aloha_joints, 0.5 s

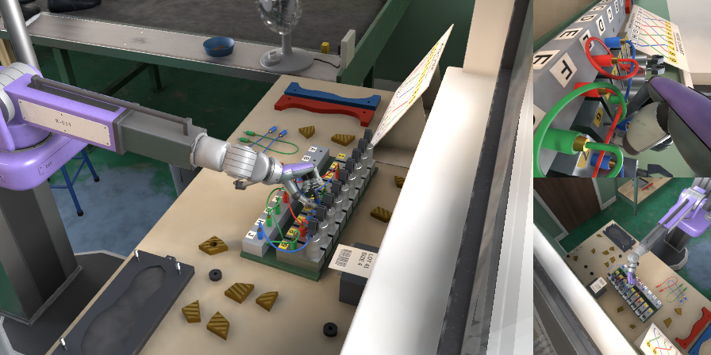R joints -2 84 164 48 -41 -115, 844 114 75, 70 -9 -71, 22 97 9, 0, tips 15 33 122, 16 58 121, 7 33 73, -8 29 65, -18 31 58. Torso joints 590. Base. Camera 1186 -884 962, -34 72 -61, 92 40 -4
[-0.031, 1.461, 0.164, 0.846, -0.716, -2.001, 0.00, 0.015, 0.033, 0.122, 0.016, 0.058, 0.121, 0.007, 0.033, 0.073, -0.008, 0.029, 0.065, -0.018, 0.031, 0.058, 0.590, 0.000, 0.000, 0.000]

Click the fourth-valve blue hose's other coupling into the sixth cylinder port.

[-0.031, 1.456, 0.165, 0.850, -0.713, -2.007, 0.00, 0.016, 0.040, 0.119, 0.017, 0.051, 0.120, 0.007, 0.033, 0.073, -0.009, 0.030, 0.065, -0.017, 0.031, 0.059, 0.590, 0.000, 0.000, 0.000]
